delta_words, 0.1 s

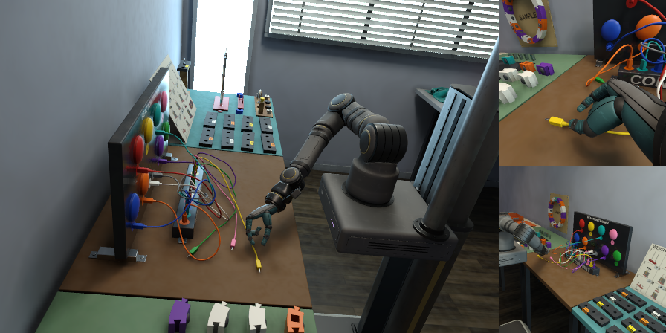R 105 691 841, 6 64 -76, -100 0 -8, 8, tips 13 24 104, 13 54 105, 6 36 62. Base. Camera 734, 6 48 88, 99 -12 0

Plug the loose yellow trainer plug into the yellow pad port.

R right 2 down 20 near 24 tipaway 0 open 1t500500500i500500500m500500500 B500500500
